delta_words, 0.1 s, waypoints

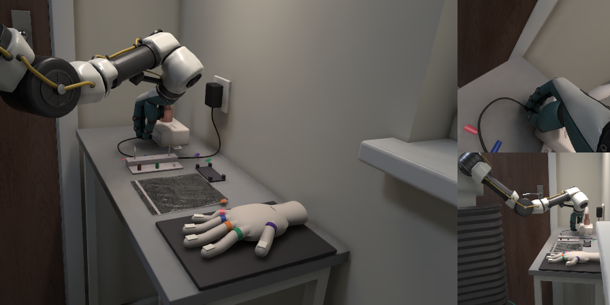R -186 310 953, -12 99 4, -61 -10 78, 4, tips 16 38 123, 24 57 125, 6 58 124, -10 43 56, -22 41 51. Base. Camera 345, 3 34 94, 100 -9 0

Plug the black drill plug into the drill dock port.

R down 3 away 1 tipaway 0 close 4t503525488i497487494m499488494r500500500l501500501 B500501500
